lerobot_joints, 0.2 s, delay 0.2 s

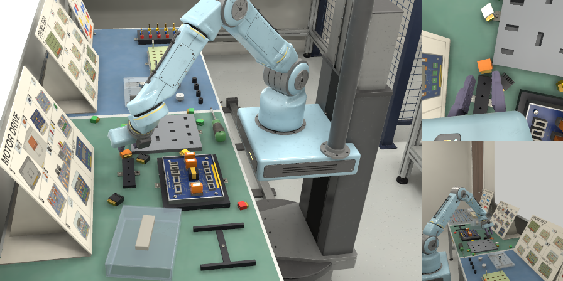R joints -35 41 0 95 -56 70 -71, 542 223 49, 18 -49 -85, -94 -35 0, 32. Torso joints 420. Base. Camera 562 1447 852, -16 -82 -54, -99 16 4
{"j1.pos": -35.2, "j2.pos": 40.5, "j3.pos": 0.3, "j4.pos": 94.8, "j5.pos": -55.6, "j6.pos": 69.9, "j7.pos": -71.1, "grip.pos": 44, "t1.pos": 420.3, "forward.pos": 0.0, "left.pos": 0.0, "turn_left.pos": 0.0}

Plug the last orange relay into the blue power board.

{"j1.pos": -35.2, "j2.pos": 40.8, "j3.pos": 0.2, "j4.pos": 95.0, "j5.pos": -55.7, "j6.pos": 69.4, "j7.pos": -70.7, "grip.pos": 44, "t1.pos": 420.3, "forward.pos": 0.0, "left.pos": 0.1, "turn_left.pos": 0.0}
